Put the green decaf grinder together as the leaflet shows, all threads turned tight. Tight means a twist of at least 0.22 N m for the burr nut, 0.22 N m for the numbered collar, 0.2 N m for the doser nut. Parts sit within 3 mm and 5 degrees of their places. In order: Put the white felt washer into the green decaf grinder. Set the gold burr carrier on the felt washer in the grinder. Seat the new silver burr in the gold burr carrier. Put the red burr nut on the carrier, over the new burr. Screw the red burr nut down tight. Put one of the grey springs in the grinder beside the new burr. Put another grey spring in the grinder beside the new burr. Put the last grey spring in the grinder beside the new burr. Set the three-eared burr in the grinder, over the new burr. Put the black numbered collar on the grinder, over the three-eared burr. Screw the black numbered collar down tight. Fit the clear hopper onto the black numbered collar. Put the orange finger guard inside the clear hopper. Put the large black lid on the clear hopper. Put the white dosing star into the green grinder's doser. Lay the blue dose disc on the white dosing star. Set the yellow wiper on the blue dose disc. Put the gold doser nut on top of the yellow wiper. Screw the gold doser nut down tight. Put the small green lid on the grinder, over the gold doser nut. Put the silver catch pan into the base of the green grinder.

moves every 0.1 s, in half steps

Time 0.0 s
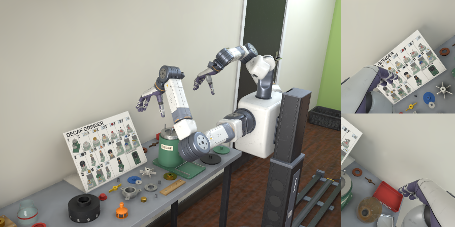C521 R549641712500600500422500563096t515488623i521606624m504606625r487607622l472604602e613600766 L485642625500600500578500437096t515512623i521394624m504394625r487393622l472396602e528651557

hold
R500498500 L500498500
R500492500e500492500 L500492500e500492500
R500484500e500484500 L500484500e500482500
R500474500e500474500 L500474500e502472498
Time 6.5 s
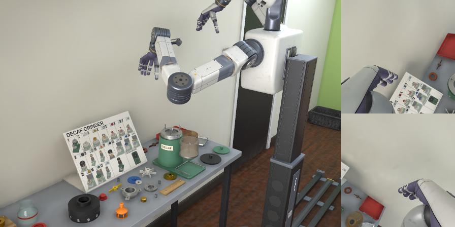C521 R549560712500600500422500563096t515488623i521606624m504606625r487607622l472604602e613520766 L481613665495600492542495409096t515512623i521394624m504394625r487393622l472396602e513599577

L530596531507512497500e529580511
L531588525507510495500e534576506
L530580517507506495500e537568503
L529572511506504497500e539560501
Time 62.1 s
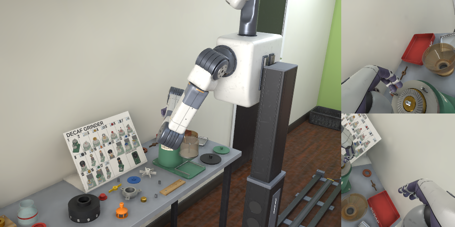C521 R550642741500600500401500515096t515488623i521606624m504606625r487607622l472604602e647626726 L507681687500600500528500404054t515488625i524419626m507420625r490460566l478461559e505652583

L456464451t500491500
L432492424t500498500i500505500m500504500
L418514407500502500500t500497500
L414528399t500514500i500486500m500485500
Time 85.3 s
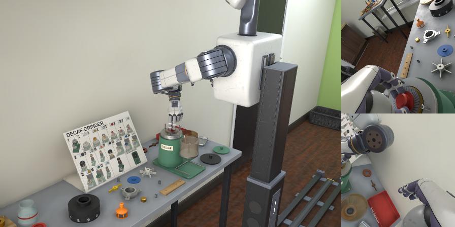C521 R550642741500600500401500515096t515488623i521606624m504606625r487607622l472604602e647626726 L507686688501600500495500600024t516473625i524433625m506434626r490457556l478458551e494610640

L500500500t499504500m500496500r500500504l501503503
Li500499500r500501504l501502505
Lr500503504
L500500500500474500500r500502504l500500502
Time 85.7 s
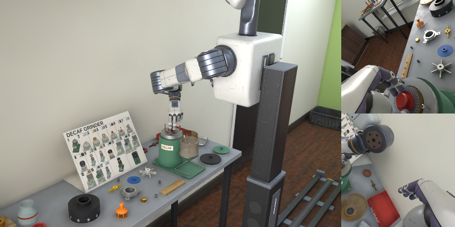C521 R550642741500600500401500515096t515488623i521606624m504606625r487607622l472604602e647626726 L507686688501600500495500600032t515477625i524430625m506430626r490459561l479461555e494610640

L500500500500428500500t500499500i499500500r500501505l500499503
L499500498500390500500r500500504e470522463
L497500500500372500500r500500502l500500503
L497500500500372500500r500500501
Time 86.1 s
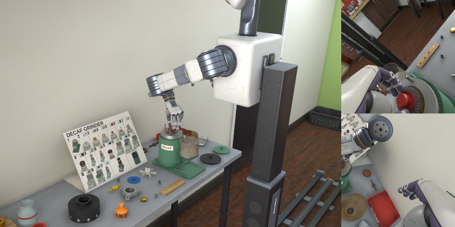C521 R550642741500600500401500515096t515488623i521606624m504606625r487607622l472604602e647626726 L507686688500600501447500585031t515476625i524430625m506430626r490460565l478460558e489614634

L499500498500372500500e443534407
L499500498500372500500l501500501
L500498500500370500500
L500500500502372499500e458530377
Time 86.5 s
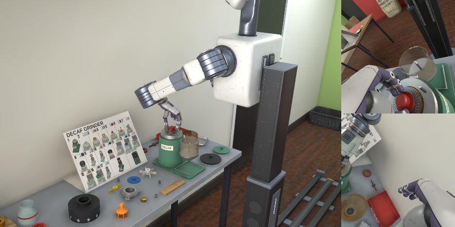C521 R550642741500600500401500515096t515488623i521606624m504606625r487607622l472604602e647626726 L507686688499600500400499505031t515476625i523430625m506430626r490460566l479461560e479621615

L502498499502372499500
L502500499502380499500
L503500500502390499500e497530410
L503500500502398499500
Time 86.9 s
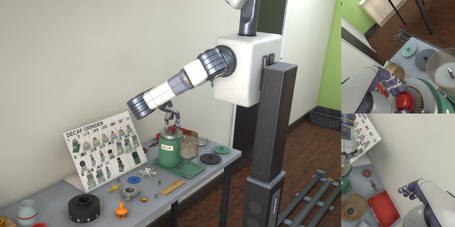C521 R550642741500600500401500515096t515488623i521606624m504606625r487607622l472604602e647626726 L507686688499600499422499437031t515476625i523430625m506430625r490460566l479461560e475625594

L503500500500400500500
L500498500501402502500e536548456
L502500499500398500500
L503502500500388500500
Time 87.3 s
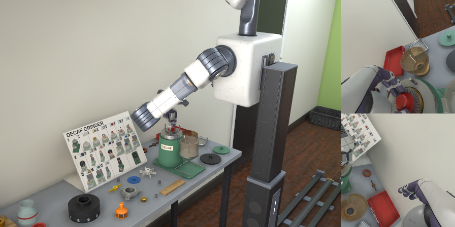C521 R550642741500600500401500515096t515488623i521606624m504606625r487607622l472604602e647626726 L507686688500600500486500401031t515476625i523430625m506430625r490460566l479461560e481635585

L501502502498376501500
L501500502500370503500
L501500502500370503500e615566554
L503502500498368501500
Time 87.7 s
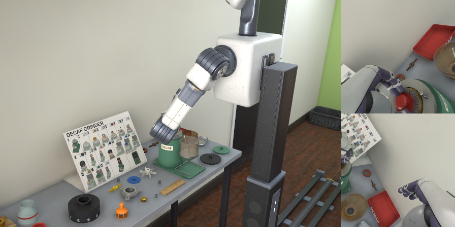C521 R550642741500600500401500515096t515488623i521606624m504606625r487607622l472604602e647626726 L507685688501600500564500423030t515476625i523430625m507431625r490460566l479461560e501649589

L499502498498382501500
L502502499497428500500
hold
hold
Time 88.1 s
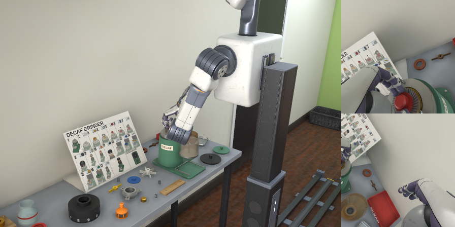C521 R550642741500600500401500515096t515488623i521606624m504606625r487607622l472604602e647626726 L507686688501600501594500466031t515476625i523430625m506430625r490460566l479461560e515654598

L502500499498500501500
hold
hold
hold
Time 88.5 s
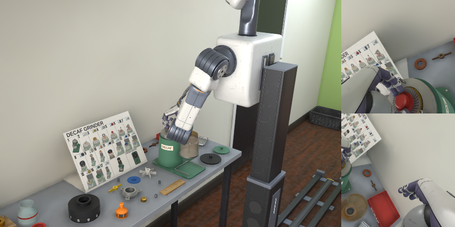C521 R550642741500600500401500515096t515488623i521606624m504606625r487607622l472604602e647626726 L507686688500600500594500467031t515476625i523430625m506430625r490460566l479461560e515654599

L500500500
Lt500494500i500505500m500505500
hold
Lt500494500i500505500m500506500
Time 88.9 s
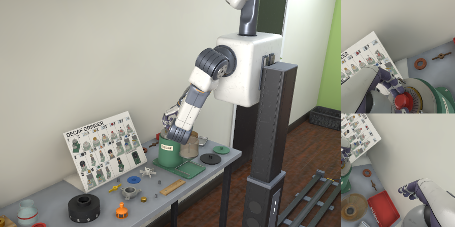C521 R550642741500600500401500515096t515488623i521606624m504606625r487607622l472604602e647626726 L507686688500600500594500467024t515472625i523434625m506434626r490460566l479461560e515654599

Lt500500499i500505500m500506500
Li500505500m500501500
Lt500493498i500502499m500503498
Lt501485497i499503498m500505497r500500498l500500498
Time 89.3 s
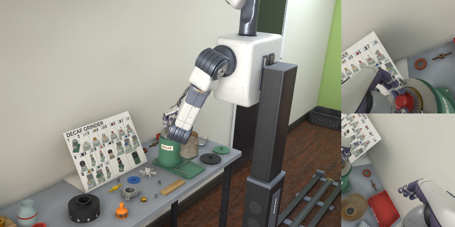C521 R550642741500600500401500515096t515488623i521606624m504606625r487607622l472604602e647626726 L507686688500600500594500467021t515473624i524437626m506436626r490460566l479461560e515654599

Lt501482496i499505498m500506497r500500497
Lt501486497i499505499l501500497
Lr500500497
L498500501500514500500r500500497l501499498
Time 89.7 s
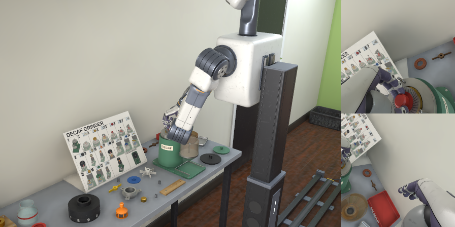C521 R550642741500600500401500515096t515488623i521606624m504606625r487607622l472604602e647626726 L507686688500600500594500467019t515470625i524436625m507435625r490460563l479461557e515654599

L498500501500556500500l500500498e446488461
L498500501500600500500i499506498r500500497l500500498
L498500501500626500500t501485496m499507498l500500498
L498500501502632499500t502483495i499507498m499508498r500499497l500499498e382440439
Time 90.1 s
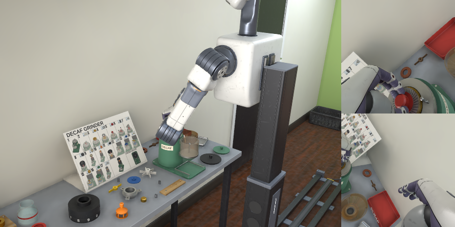C521 R550641741500600500401500515096t515488623i521606624m504606625r487607622l472604602e647626726 L507686688499600499564499423019t515471625i523436625m506436625r490460560l479460554e502650589

L501500502502632499500t501482494m500508497l500499498
L501500502502626499500r500499498l500499498
L501498502500618497500r500499498l500499498
L501498502500608497500
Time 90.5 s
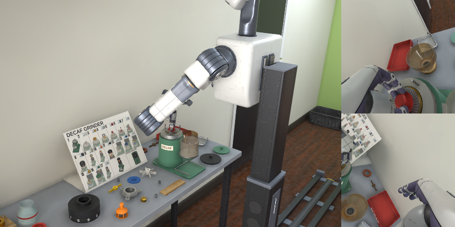C521 R549642741500600500401500515096t515488623i521606624m504606625r487607622l472604602e647626726 L507686687498600499485499401019t516470624i523437625m506436625r490459557l478459552e481635585

L500498503500602497500
L500498503502600499500r499498499
L501498502502602499500
L501498502500610497500
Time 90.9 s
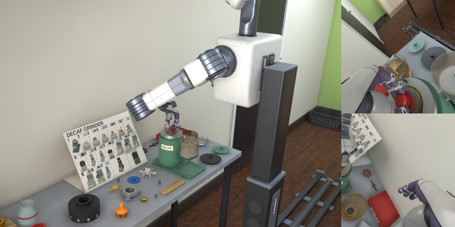C521 R550642741500600500401500515096t515488623i521606624m504606625r487607622l472604602e647626726 L507686687498600500426499432019t516470624i523436625m506436625r490457556l478458551e474624594

L503498503499620498500
L503498503499626498500
L504498502500630500500
L504498502500630500500
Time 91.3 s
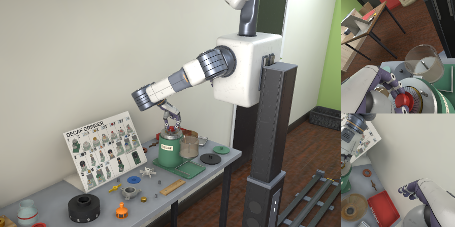C521 R550642741500600500401500515096t515488623i521606624m504606625r487607622l472604602e647626726 L507686688499600501400499507019t517470624i523436625m506436625r490457556l478458551e479620615

L504498502500630500500
L504498502498630501500t498482494i499508497e561462605
L503500500498632501500
L503500500498630501500
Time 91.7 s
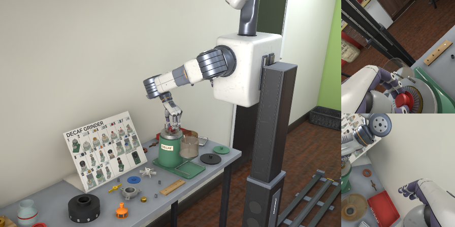C521 R549642741500600500401500515096t515488623i521606624m504606625r487607622l472604602e647626726 L507686688501600502441499581019t516470624i524436625m506436625r490457556l478458551e489614634

L503498500498622501500t498487496i499506498m500505498e534474549
L503498500498582501500t500496499i500502499m500502499
L503498500498538501500t500501500i500499500m500499500
Lt500504500i500497500m500497500
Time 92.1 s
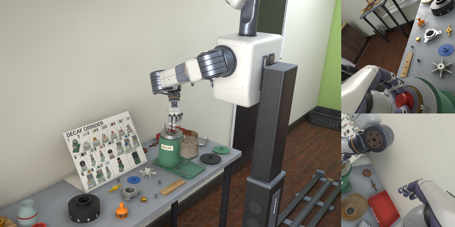C521 R550642741500600500401500515096t515488623i521606624m504606625r487607622l472604602e647626726 L507686688501600500495500600021t517471624i524434625m507435625r490457556l478458551e493610640

Lt500505500i500496500m500496500
Lt500504500
Lt499503500m500498500r500501502l500501501
Lm500499500r501504503l501503503
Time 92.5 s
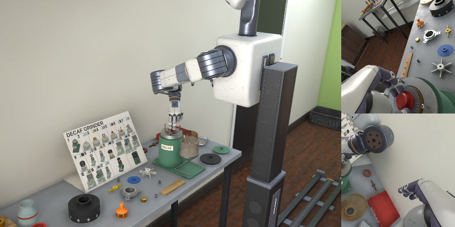C521 R550642741500600500401500515096t515488623i521606624m504606625r487607622l472604602e647626726 L507686688501600500495500600029t517476624i524431625m507431625r490457556l478458551e494610640

L499500498500492500500m500499500r500501505l500501504
L500500500501452502500t499500500r500501504l501501503
L500500500500406500500r500499505l500499504
L499502498500378500500r500501505l501501504e464524455
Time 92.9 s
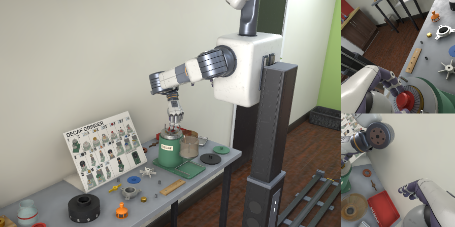C521 R550642741500600500401500515096t515488623i521606624m504606625r487607622l472604602e647626726 L507686688500600501476499597031t516476624i524431625m507430625r490459561l478460555e492612638

L497502497499374498500l501501504
L499500498500372500500r500500502
L499500498500370500500r500500501l500500501
L500498500500370500500e446534387
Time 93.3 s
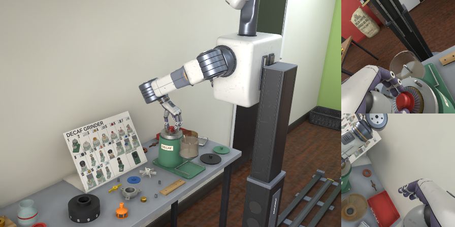C521 R550642741500600500401500515096t515488623i521606624m504606625r487607622l472604602e647626726 L507686688499600500407499536031t515476624i524431625m507430625r490460566l479461559e483618623

L499498498500370500500
L500498500502374499500
L502500499502378499500
L504500499502384499500e494534400
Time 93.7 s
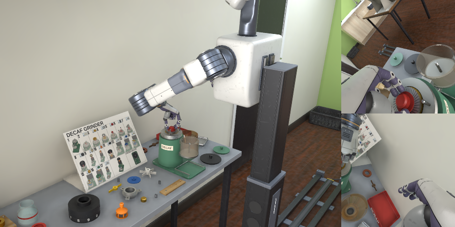C521 R550642741500600500401500515096t515488623i521606624m504606625r487607622l472604602e647626726 L507686688499600499407499463030t515476624i524431625m507431625r490460566l479461559e475624601

L503500500502392499500e515546413
L503500500501396502500
L500500500501398502500e540554445
L503500500501396502500
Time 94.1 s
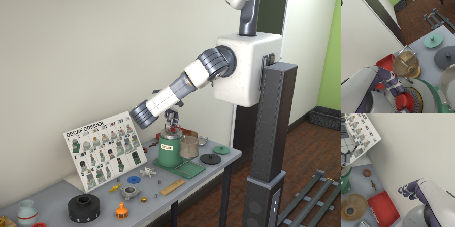C521 R550641741500600500401500515096t515488623i521606624m504606625r487607622l472604602e647626726 L507686688500600499456499410031t515476624i524431625m507430625r490460566l479461560e479633586

L502502499500388500500
L501502502498378501500
L501500502500372503500
L501500502500370503500t500495500i499504500m500505500
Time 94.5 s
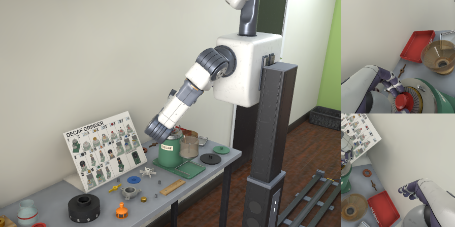C521 R550642741500600500401500515096t515488623i521606624m504606625r487607622l472604602e647626726 L507686688501600499530499405031t515476624i524431625m507430625r490460566l479461560e496647585

L501500502500370503500e621552567
L500502500498374501500t500495500i500504500m500505500
L503500500497414503500t500501500i500504500m500505500
L503500500497460502500i500504500m500505500
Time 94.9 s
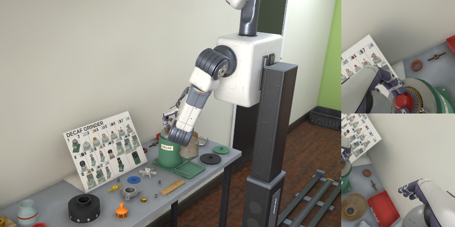C521 R550642741500600500401500515096t515488623i521606624m504606625r487607622l472604602e647626726 L507686688501600501593500463023t515473625i524435625m507436626r490460566l479461560e517655597

Li500504501m499500500
L502500499500504500500i500504500
L502500499500542500500t500495499i500501499m500504498
L503500500500588500500t501489498i499503498m500507498r500500498l500499498e420482441
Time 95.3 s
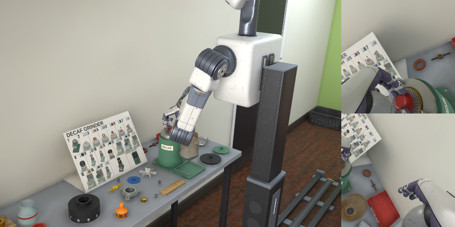C521 R550642741500600500401500515096t515488623i521606624m504606625r487607622l472604602e647626726 L507686688500600500591500460022t515474624i524437626m506436626r490460566l479461560e516655597

L502500499500618500500t501488497i499504498m500507498r500500497l501500497
L502500499500624500500t501488497i499506498m500507497l501499497
L500500500500624500500t500487497m500508497r500500497l501499497
L501498502500624497500t500486496i499508498m500509497r500500497e386422476
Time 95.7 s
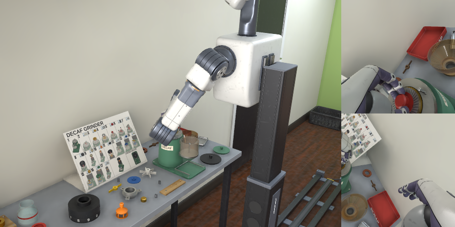C521 R549642741500600500401500515096t515488623i521606624m504606625r487607622l472604602e647626726 L507686688499600499534500406019t516472624i524437625m506437625r490460563l479460556e496647585

L503498500500620497500t500484495m500510496l500500498
L500498500500612497500r500500497l500500498
L500498500502608499500l500500498
L500498500500606497500t500486496i499506498m499508497r500499497l500499498
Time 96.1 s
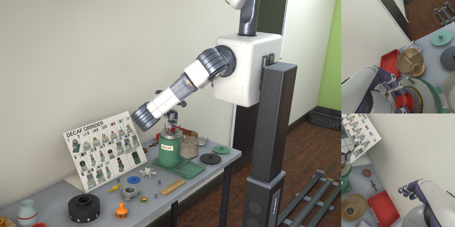C521 R550642741500600500401500515096t515488623i521606624m504606625r487607622l472604602e647626726 L507686688499600500459499409019t516472624i524438625m507438625r490460559l479460553e478631587

L501498502500606497500t500484495i498507497m499509496l500499498
L501498502499610498500
L501498502500616500500t498484496i498508498r500499499l500499499
L501498502500624500500
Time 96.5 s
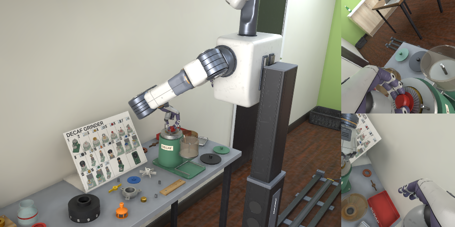C521 R550642741500600500401500515096t515488623i521606624m504606625r487607622l472604602e647626726 L507686688499600500409499459019t517471624i523437625m506438625r490459557l478459551e476625602

L501496502500616497500t498489497i499506498m500506498e526468610
L501496502499576498500t499497499i500502499m500502499
Lt499501500i500499500m500499500r500501500l500501500
L502498499t499503500i500498500m500496500
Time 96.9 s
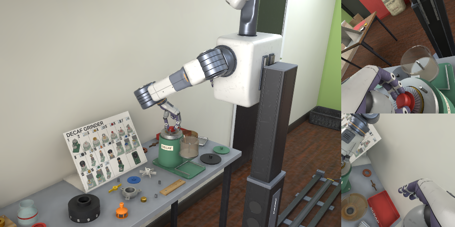C521 R550642742500600500401500515096t515488623i521606624m504606625r487607622l472604602e647626726 L507686688500600501401500512021t518473624i524435625m506438625r490459557l478458551e480620616

Lt499504500i500497500m500495500
hold
Lt499501500m500496500r500500502l501500501
Lt499500500i500498500r500499504l500500503
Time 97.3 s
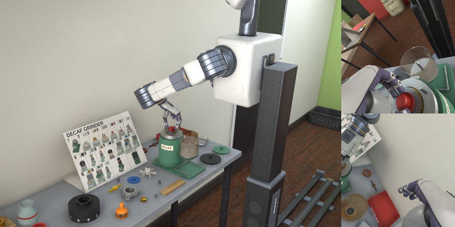C521 R550642741500600500401500515096t515488623i521606624m504606625r487607622l472604602e647626726 L507686688500600500401500512029t517476624i524432625m506433625r491459557l478459551e480620616

L500502500t498500500r500500505l500501503
L500506500500496500500m501499500l501502505
L499510498500494500500l501501504
Lr499500502l501501504
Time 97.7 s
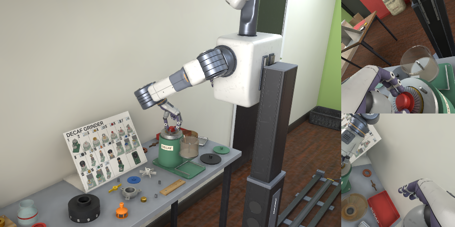C521 R550642741500600500401500515096t515488623i521606624m504606625r487607622l472604602e647626726 L507687688500600500401500510031t515476624i524431625m506431625r491459562l479461557e480621616

L500502500500498500500l500500502
Lr500500502l500500502
Lr500500502
Lt500499500i500501500m500501500r500500502
Lt500495500i500505500m500505500
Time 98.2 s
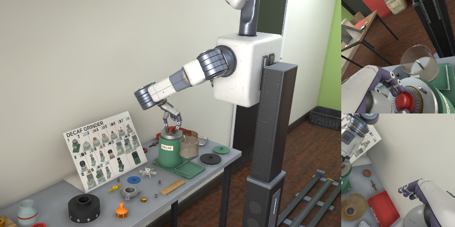C521 R550642741500600500401500515096t515488623i521606624m504606625r487607622l472604602e647626726 L507687688500600500400500509030t515476624i524431625m507431625r490459565l479461560e480621616

hold
Lt500495500i500505500m499500500
Lt499500500i500506500m500499500
hold
Lt500490497i499505498m500506498l500500499
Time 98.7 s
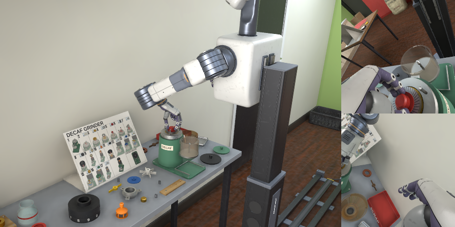C521 R550642741500600500401500515096t515488623i521606624m504606625r487607622l472604602e647626726 L507687688500600500400500509025t515475625i524436626m506432626r490459566l479461560e480621616

Lt502475493i498511496m499512496r500500498l500500497
Lt504464486i497517493m499517493r500500497l501500497
Lt505464485i497519493m499518492
Lt504467486i498517494m500517493r500500497l501499498
